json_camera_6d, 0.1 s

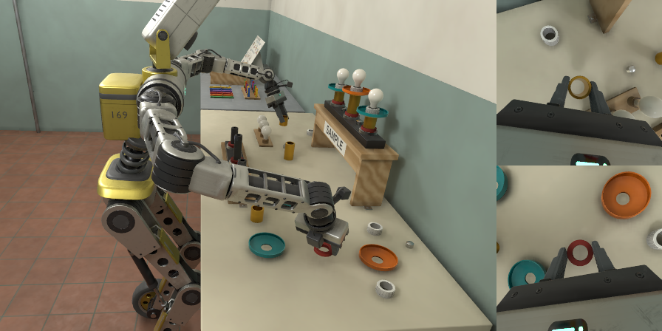R 188 197 932, 22 61 76, 83 29 -48, 47. L 164 -214 1728, 40 90 16, -48 35 -80, 37. Base. Camera 618, 7 -90 -43
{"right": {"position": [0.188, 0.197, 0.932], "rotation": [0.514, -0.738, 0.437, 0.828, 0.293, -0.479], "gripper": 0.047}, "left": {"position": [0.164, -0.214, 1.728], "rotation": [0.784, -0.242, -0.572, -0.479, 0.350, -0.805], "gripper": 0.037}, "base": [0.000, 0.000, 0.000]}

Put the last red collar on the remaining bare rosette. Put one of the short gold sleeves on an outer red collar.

{"right": {"position": [0.159, 0.156, 0.968], "rotation": [0.412, -0.772, 0.485, 0.897, 0.248, -0.367], "gripper": 0.029}, "left": {"position": [0.137, -0.233, 1.677], "rotation": [0.682, -0.182, -0.708, -0.653, 0.285, -0.702], "gripper": 0.019}, "base": [0.000, 0.000, 0.000]}
